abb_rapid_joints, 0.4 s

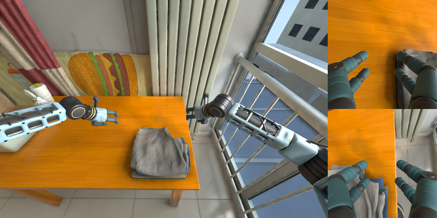R joints 58 46 -63 101 52 -65 145, 599 -162 205, 55 20 -81, 0 -97 -24, 49, tips 18 -33 131, 19 33 131, -19 33 131, -19 -33 131. L joints 97 65 -112 100 81 -42 134, 583 285 195, 50 -21 -84, 0 -97 25, 49, tips 19 33 131, 19 -33 131, -19 -33 131, -19 33 131. Torso joints 719. Base. Head 0 42. Camera 138 1 676, 74 0 -67, 0 -100 0
T_ROB_R: MoveAbsJ [58.3,46.1,-62.8,100.8,52.0,-65.3,145.2], vmax, fine, tool0;
T_ROB_R: g_MoveTo 49.4;
T_ROB_R: Set_thumb [18.3,-32.9,130.8];
T_ROB_R: Set_index [18.6,32.7,131.0];
T_ROB_R: Set_middle [-18.6,32.5,131.0];
T_ROB_R: Set_ring [-18.6,-32.5,131.2];
T_ROB_L: MoveAbsJ [97.1,64.6,-112.0,99.6,80.8,-41.8,133.6], vmax, fine, tool0;
T_ROB_L: g_MoveTo 49.5;
T_ROB_L: Set_thumb [18.6,32.9,131.3];
T_ROB_L: Set_index [18.6,-32.8,130.9];
T_ROB_L: Set_middle [-18.6,-32.8,131.3];
T_ROB_L: Set_ring [-18.6,32.6,131.3];
Set_torso [719.2];
Set_base [0.0,0.0,0.0];
Set_head [0.0,41.9];

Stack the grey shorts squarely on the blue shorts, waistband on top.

T_ROB_R: MoveAbsJ [58.5,49.0,-61.5,106.4,53.0,-68.1,147.2], vmax, fine, tool0;
T_ROB_R: g_MoveTo 64.9;
T_ROB_R: Set_thumb [18.3,-41.7,130.8];
T_ROB_R: Set_index [18.6,41.0,131.0];
T_ROB_R: Set_middle [-18.6,41.5,131.0];
T_ROB_R: Set_ring [-18.6,-41.4,131.2];
T_ROB_L: MoveAbsJ [99.3,68.7,-111.2,104.5,80.4,-44.8,134.0], vmax, fine, tool0;
T_ROB_L: g_MoveTo 64.6;
T_ROB_L: Set_thumb [18.6,41.6,131.3];
T_ROB_L: Set_index [18.6,-41.1,130.9];
T_ROB_L: Set_middle [-18.6,-41.1,131.3];
T_ROB_L: Set_ring [-18.6,41.5,131.3];
Set_base [0.1,0.1,0.0];
